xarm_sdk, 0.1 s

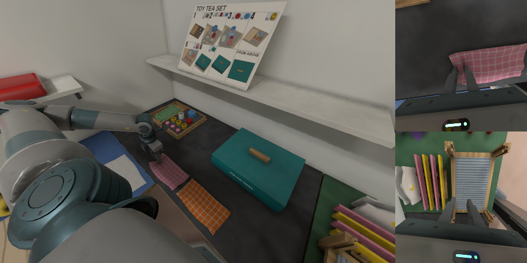R 393 -389 981, 0 3 -100, -98 21 1, 36. L 324 491 773, 1 -1 -100, -9 -100 1, 22. Base. Head 38 42. Camera 118 52 1378, 58 46 -67, 62 -79 0
right.set_servo_cartesian([392.5, -389.3, 981.5, 179.5, 1.5, -102.2])
right.set_gripper_position(238)
left.set_servo_cartesian([324.4, 490.6, 773.5, 179.3, -0.9, -5.2])
left.set_gripper_position(148)
base.move(0.0, 0.0, 0.0)
head.move(38.0, 42.1)

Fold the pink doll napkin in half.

right.set_servo_cartesian([392.5, -389.2, 981.6, 179.5, 1.6, -102.2])
left.set_servo_cartesian([323.4, 486.9, 771.7, 178.8, -0.9, -5.2])
left.set_gripper_position(134)
base.move(0.2, 0.0, 0.0)
head.move(37.9, 42.1)
